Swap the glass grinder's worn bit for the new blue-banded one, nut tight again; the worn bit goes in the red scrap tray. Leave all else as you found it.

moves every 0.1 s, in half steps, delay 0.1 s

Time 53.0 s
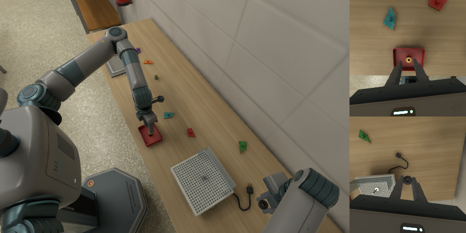C556 R579671271500600500527500404029e513611217 L467707370500600500561500421039e430625444

L467474607500500500503e389494562
L462496622e379508560
L463504628e374514555
L463504628e375518547
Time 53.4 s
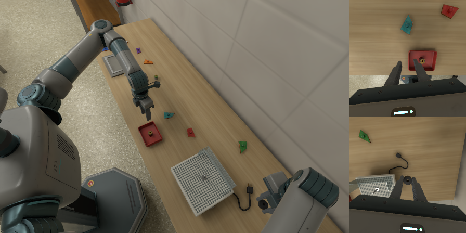C556 R579671271500600500527500404029e513611217 L462702388500600499561499421042e412622454

L463504628e377516538
L460504626e382518530
L461506628502500500503e389518521
L463506628e393518517
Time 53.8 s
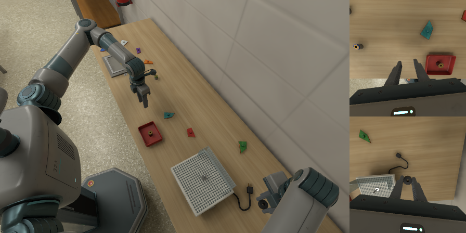C556 R579671271500600500527500404029e513611217 L455703412500600499561499421045e385626462

L463506628e403516510
L462504626e410514506
L462504626e418516503
L462504626e428510498
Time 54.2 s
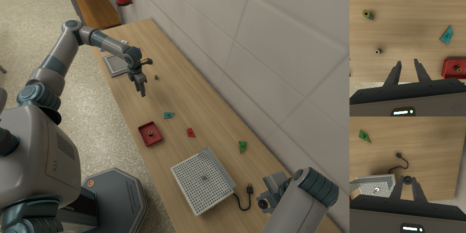C556 R579671271500600500527500404029e513611217 L449704432501600499561499421045e372628463

L460506626502498502503
L462512622
L465520613
L475534582502500500500
